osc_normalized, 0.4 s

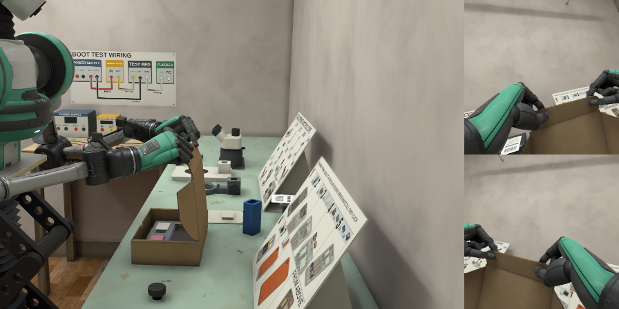R 476 -76 1031, 59 65 -48, 64 -1 77, 0, tips 16 40 123, 17 52 125, 6 44 67, -10 40 59, -21 40 54. L 478 64 1033, 59 -64 -49, -63 1 -77, 0, tips 16 -40 124, 16 -53 126, 7 -44 64, -10 -41 57, -21 -41 52. Base. Camera 578 -1172 1285, 0 98 -22, 100 0 2

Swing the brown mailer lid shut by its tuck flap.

[-0.067, -0.009, -0.085, -0.003, -0.319, -0.011, 1.00, 0.000, 0.000, 0.000, 0.006, -0.003, -0.004, 0.000, 0.007, -0.022, -0.005, 0.010, -0.011, -0.004, 0.011, -0.013, -0.069, 0.005, -0.076, -0.001, -0.324, 0.003, 1.00, -0.006, 0.008, 0.004, 0.000, 0.000, 0.000, 0.000, 0.000, 0.000, 0.000, 0.000, 0.000, 0.000, 0.000, 0.000, 0.000, 0.000, 0.000]
